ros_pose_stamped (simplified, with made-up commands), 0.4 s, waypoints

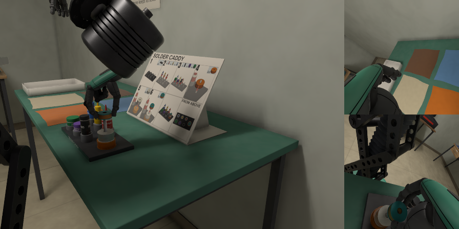R 209 -291 120, 1 0 -100, -23 97 0, 32, tips 15 21 124, 24 69 125, 6 67 125, -10 42 56, -22 42 51. L 596 -19 424, 0 0 -100, -100 0 0, 96, tips 15 12 123, 21 -106 124, 4 -106 125, -13 -107 122, -28 -104 102. Base. Camera -471 -507 334, 95 2 -30, 3 -100 0
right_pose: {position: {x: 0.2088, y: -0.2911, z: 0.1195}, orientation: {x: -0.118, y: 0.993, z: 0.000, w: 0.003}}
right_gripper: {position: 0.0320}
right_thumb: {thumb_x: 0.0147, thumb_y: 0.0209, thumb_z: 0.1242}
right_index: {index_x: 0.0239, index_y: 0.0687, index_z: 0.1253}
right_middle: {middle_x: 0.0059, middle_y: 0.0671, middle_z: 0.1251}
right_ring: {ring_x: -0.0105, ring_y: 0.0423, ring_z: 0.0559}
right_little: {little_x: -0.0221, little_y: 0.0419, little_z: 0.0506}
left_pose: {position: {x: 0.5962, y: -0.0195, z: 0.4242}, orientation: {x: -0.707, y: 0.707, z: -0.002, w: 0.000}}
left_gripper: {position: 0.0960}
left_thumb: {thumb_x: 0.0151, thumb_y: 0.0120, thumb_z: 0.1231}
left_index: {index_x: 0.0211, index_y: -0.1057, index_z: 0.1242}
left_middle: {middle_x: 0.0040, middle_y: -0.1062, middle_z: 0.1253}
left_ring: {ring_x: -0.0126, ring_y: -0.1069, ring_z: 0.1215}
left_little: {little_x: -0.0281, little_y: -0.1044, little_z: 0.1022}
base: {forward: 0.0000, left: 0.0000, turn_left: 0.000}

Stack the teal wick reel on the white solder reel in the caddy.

right_pose: {position: {x: 0.2077, y: -0.2892, z: 0.1168}, orientation: {x: -0.117, y: 0.993, z: 0.001, w: 0.003}}
right_gripper: {position: 0.0174}
right_thumb: {thumb_x: 0.0159, thumb_y: 0.0362, thumb_z: 0.1209}
right_index: {index_x: 0.0227, index_y: 0.0598, index_z: 0.1233}
right_middle: {middle_x: 0.0065, middle_y: 0.0609, middle_z: 0.1225}
right_ring: {ring_x: -0.0107, ring_y: 0.0426, ring_z: 0.0558}
right_little: {little_x: -0.0213, little_y: 0.0411, little_z: 0.0512}
left_pose: {position: {x: 0.5961, y: -0.0195, z: 0.4244}, orientation: {x: -0.707, y: 0.707, z: 0.000, w: 0.000}}
base: {forward: -0.0001, left: -0.0001, turn_left: 0.000}
